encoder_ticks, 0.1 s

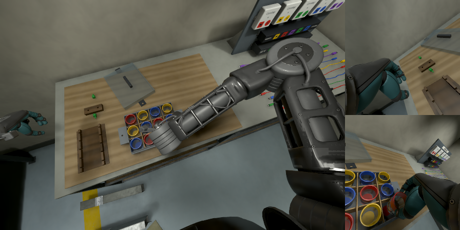R joints 96 25 -112 127 63 -103 149, 391 -95 139, 0 0 -100, 69 -72 0, 45, tips 15 16 125, 24 76 126, 6 76 125, -10 43 55. L joints 63 81 -66 109 67 -56 32, 547 420 201, 0 0 -100, -100 1 0, 27, tips 15 -26 124, 23 -68 125, 6 -68 125, -10 -40 66. Torso joints 416. Base. Camera 216 -20 697, 38 -14 -91, -33 -94 0
3144,2336,773,3494,2770,876,3742,45,15,16,125,24,76,126,6,76,125,-10,43,55,2769,2973,1293,3283,2810,1409,2411,27,15,-26,124,23,-68,125,6,-68,125,-10,-40,66,416,0,0,2048

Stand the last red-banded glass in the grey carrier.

3137,2335,767,3489,2762,883,3744,30,16,31,122,23,68,125,6,69,124,-10,43,56,2769,2973,1293,3283,2810,1410,2411,27,15,-25,124,23,-68,125,6,-68,125,-10,-40,66,416,0,0,2048
